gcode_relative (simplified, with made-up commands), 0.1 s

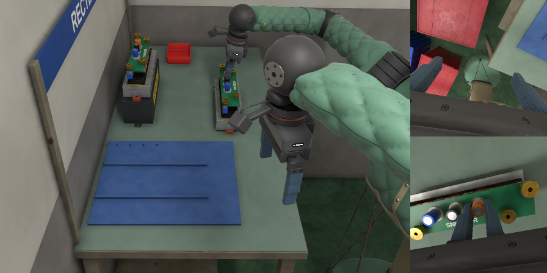R 487 -569 124, 18 -4 -98, -20 -98 0, 18. L 607 208 369, 0 0 -100, 0 -100 0, 110. Base. Camera 853 728 876, -17 -77 -61, -98 21 2

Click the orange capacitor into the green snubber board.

T1 G91 G1 X-0.1 Y0.0 Z1.0 A-0.2 B0.4 C0.0 S33.4
